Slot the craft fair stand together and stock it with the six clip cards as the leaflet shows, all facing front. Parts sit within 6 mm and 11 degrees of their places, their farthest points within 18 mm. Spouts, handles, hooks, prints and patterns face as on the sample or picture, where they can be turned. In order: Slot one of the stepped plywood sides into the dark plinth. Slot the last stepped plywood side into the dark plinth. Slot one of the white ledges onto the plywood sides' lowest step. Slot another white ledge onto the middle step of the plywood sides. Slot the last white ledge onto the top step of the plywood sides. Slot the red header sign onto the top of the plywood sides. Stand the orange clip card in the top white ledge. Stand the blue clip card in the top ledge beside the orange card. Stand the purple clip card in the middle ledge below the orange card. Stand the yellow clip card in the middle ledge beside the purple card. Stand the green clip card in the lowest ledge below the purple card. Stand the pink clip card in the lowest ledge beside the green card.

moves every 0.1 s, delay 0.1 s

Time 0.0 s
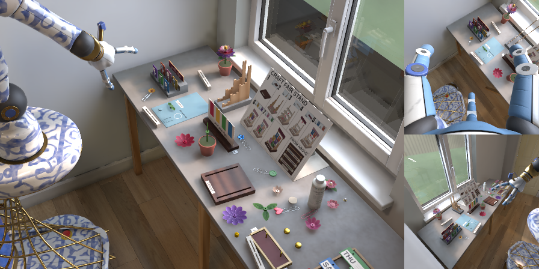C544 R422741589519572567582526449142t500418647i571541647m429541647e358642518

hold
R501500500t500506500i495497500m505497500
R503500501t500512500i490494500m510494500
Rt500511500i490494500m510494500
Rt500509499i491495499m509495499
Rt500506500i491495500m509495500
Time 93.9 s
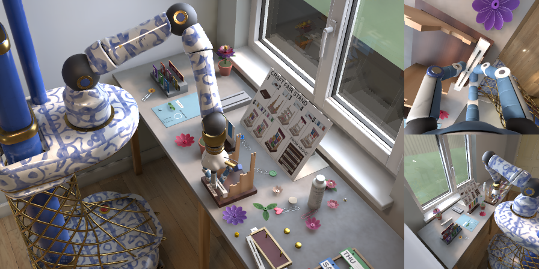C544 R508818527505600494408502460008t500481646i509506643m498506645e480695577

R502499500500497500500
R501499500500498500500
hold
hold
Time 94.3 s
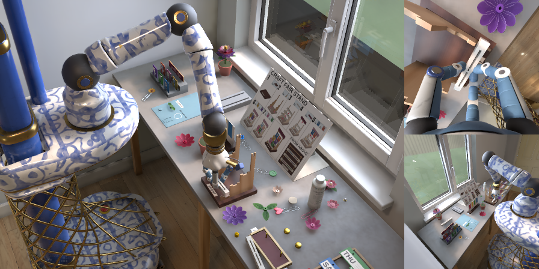C544 R509818527506600494410503456008t500481646i509506643m498506645e480695577

Rm513482487
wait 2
R500500500500501500500
R499500499501503499500
Rt501521489m512482488
R498500499501502499500
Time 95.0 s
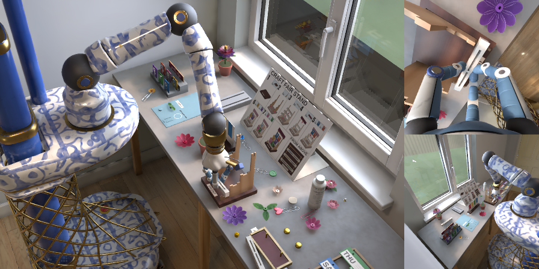C544 R509818527507600495410504457008t500481646i509506643m498506645e480695577

hold
hold
hold
Rt501521488m511481488
hold
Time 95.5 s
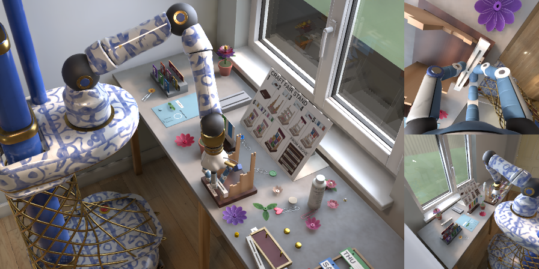C544 R508818527507600495409505459008t500481646i509506643m498506645e480694576

hold
R500501500501500500500
R501501500503500501500
R501501499503500502500
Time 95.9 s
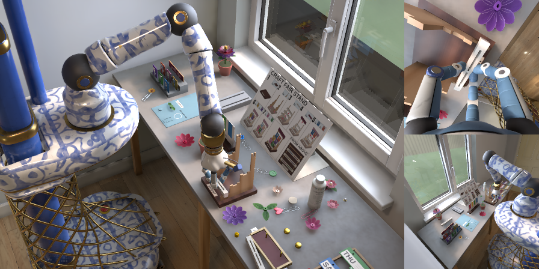C544 R508819527507600496409505459008t500481646i509506643m498506645e480694576

R500502499503500502500
R500502499503500501500
R500503500503500501500t501521489m510480489
R501505500
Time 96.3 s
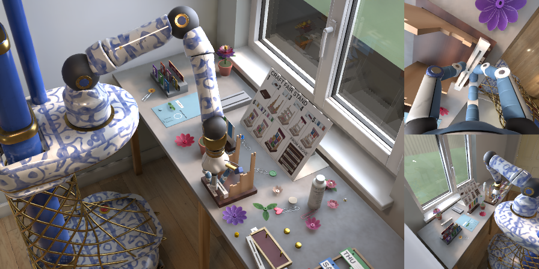C544 R508819526505600501409505459008t500481646i508506643m498506645e481696573

R501506500
R500506500
R500508500t501521489
Rt501522489
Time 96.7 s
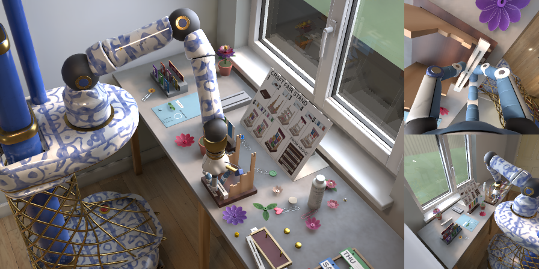C544 R508821526504600502409505459008t500481646i507506642m497506645e482697572

Rt501521489m518485485
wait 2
R500501500t500511495i493495495m509491493
R500500500t500499500i499500500m500499500
Ri501500500m499500500
Rt500499500i501500500m499500500
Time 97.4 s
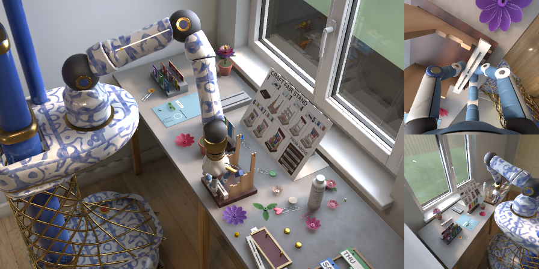C544 R508821526504600502409505459011t500479646i508507643m496508646e482697572

R500500501t500499499i501500499m499500499
Rt500498500i502501500m498501500
Rt500492500i509504502m488504500
Ri511505503m480507499
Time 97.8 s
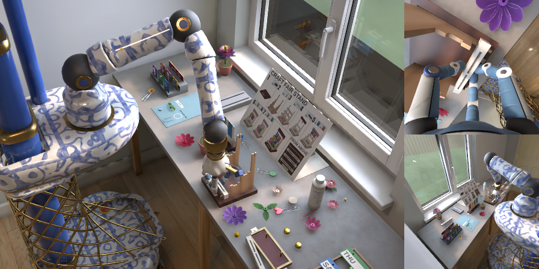C544 R508822527504600502409505459015t500477646i510508643m494509646e482697572

Rt500496500m485505500
Rt500501500i506502502m492502501
Rt500503500
hold
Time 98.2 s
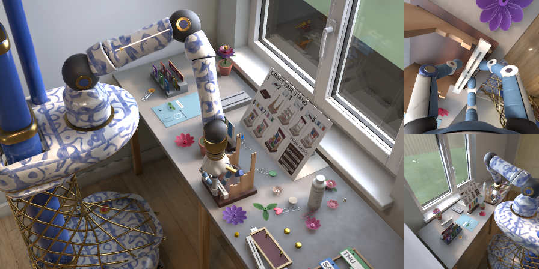C544 R508822527504600502409505459036t500472646i521513646m477514646e482697572

R500498500t500497500i505503500m497502500
R499490501500499500500t500491501i509505501m493504500
R497481504500497499500
R490473513499491498500
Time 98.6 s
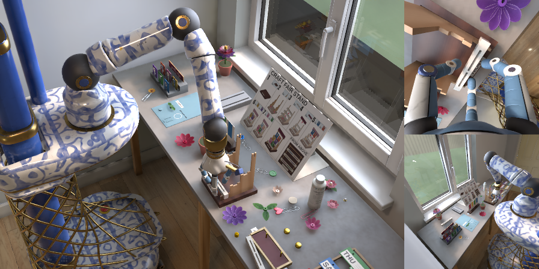C544 R508819527505600502409505458047t500468647i527516647m473516647e481696572

R482469523499484498500t500499500i502501500
R476467530498479498500
R474468532498477498500
R474469534498476499500e461462518
